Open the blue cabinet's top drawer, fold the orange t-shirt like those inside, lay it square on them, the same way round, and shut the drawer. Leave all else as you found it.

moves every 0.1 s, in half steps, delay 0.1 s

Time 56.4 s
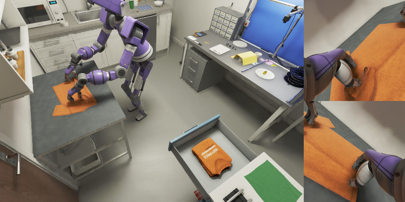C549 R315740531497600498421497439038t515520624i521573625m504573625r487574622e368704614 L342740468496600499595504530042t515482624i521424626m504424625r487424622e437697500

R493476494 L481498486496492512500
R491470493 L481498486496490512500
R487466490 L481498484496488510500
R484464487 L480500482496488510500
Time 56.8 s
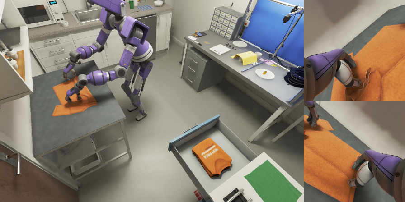C549 R313735530497600498421497439038t515520624i521573625m504573625r487574622e366702612 L339740465488599496593513535042t515482624i521424626m504424625r487424622e437697501

R482466488 L478500483496490510500
R481466486 L479498485497490508500
R481470486 L481494486498490505500
R481476486 L482490488497488503500
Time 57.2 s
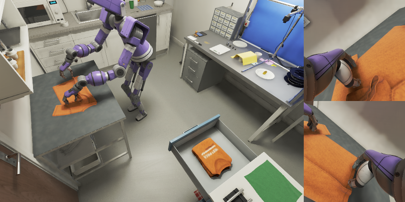C549 R309728527497600498421497439038t515520624i521573625m504573625r487574622e363699608 L334740461482598492589520542042t515482624i521424626m504424625r487424622e433696503

R481480486 L485484489498488501500
R484484487 L487472490501490497500
R485488489 L488460492503490497500
R487492490 L491452495504490494500
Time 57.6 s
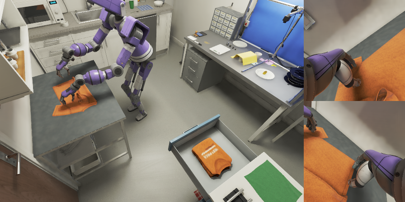C549 R306723524498600498421497439038t515520624i521573625m504573625r487574622e360696604 L331736459482598490585521549042t515482624i521424626m504424625r487424622e429694504

R490494491 L494448496504490490500
R491496493 L495448498506490489500
R491498495 L497456499506490489500
L500472500505494491500
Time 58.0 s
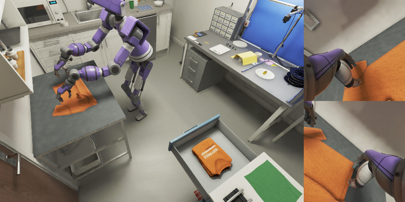C549 R303722522498600498421497439038t515520624i521573625m504573625r487574622e359694602 L329725458488599492582514556042t515482624i521424626m504424625r487424622e424689503

R499498498 L500490500
L500500500500500500500
R500500500
R501502502 L502500499
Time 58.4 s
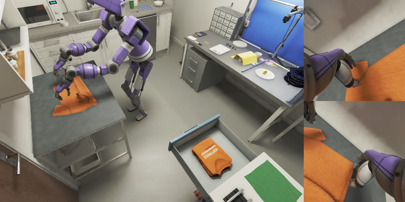C549 R303722522498600498421497439038t515520624i521573625m504573625r487574622e358693601 L329722458492600494581510558042t515482624i521424626m504424625r487424622e422687502

R506504510498500501500 L516502507e522512491
R515506520497500503500 L529506514498498501500e542524485
R521510526497500503500 L541512520499498503500e554534485
R525512529497500503500 L546516524499500503500e558538494
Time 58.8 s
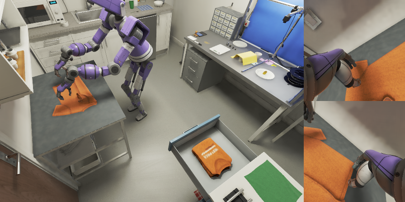C549 R304722524496600497421495439038t515520624i521573625m504573625r487574622e360695604 L332722459492599493580511559042t515482624i521424626m504424625r487424622e426690500

R523518531496500506500 L551520525499500503500
R523522531494500507500 L548522524497498503500
R523530530496500506500e521520547 L545528521497498503500
R519532525496500506500 L540532518497500503500
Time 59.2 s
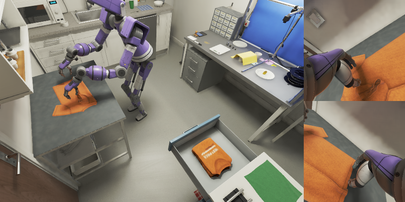C549 R309726530492600494421490439038t515520624i521573625m504573625r487574622e364701613 L343726465489599491579514559042t515482624i521424626m504424625r487424622e439698501

R515534520496500506500 L533534513499498503500
R513536516496500506500 L526536511499498503500
R507538512496500506500 L518538508497500503500
R506536509495500504500 L513536506497500503500
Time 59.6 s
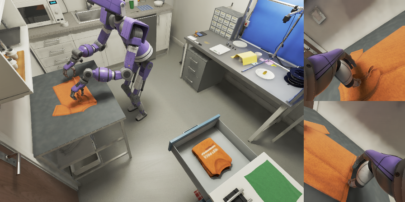C549 R312733535488599491422485440038t515520624i521573625m504573625r487574622e369704621 L350733468487599490578517560042t515482624i521424626m504424625r487424622e448704504

R502530506497500503500 L507530501499498503500
R501526504497500503500 L504526499
R497516497 L499516496
R493506492 L493506492
